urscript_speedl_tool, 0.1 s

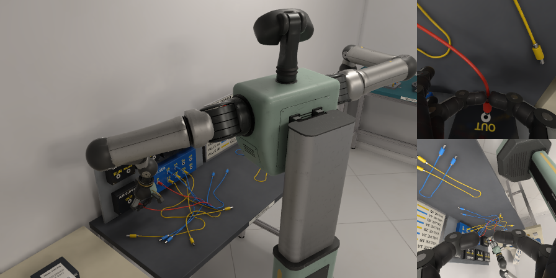R 503 743 1623, -53 82 -23, 39 0 -92, 16, tips 0 -18 129, 23 101 130, 0 16 131, -23 102 129. L -291 989 1258, -20 95 22, -65 3 -76, 2, tips 0 12 130, 23 -77 145, 0 -7 131, -23 -78 145. Base. Camera 1077, -1 47 88, 100 2 0

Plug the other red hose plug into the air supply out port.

speedl(in_tool([0.000, -0.006, 0.002, 0.00, 0.00, 0.00]), a=5) # right
rq_move(222) # right
set_thumb([0.000, 0.000, 0.000]) # right
set_index([0.000, 0.000, 0.000]) # right
set_middle([0.000, 0.000, 0.000]) # right
set_ring([0.000, 0.000, 0.000]) # right
speedl(in_tool([-0.043, 0.001, 0.059, 0.00, 0.00, 0.00]), a=5) # left
rq_move(254) # left
set_thumb([0.000, 0.000, 0.000]) # left
set_index([0.000, 0.000, 0.000]) # left
set_middle([0.000, 0.011, -0.001]) # left
set_ring([0.000, 0.000, 0.000]) # left
set_base([0.000, 0.000, 0.00])
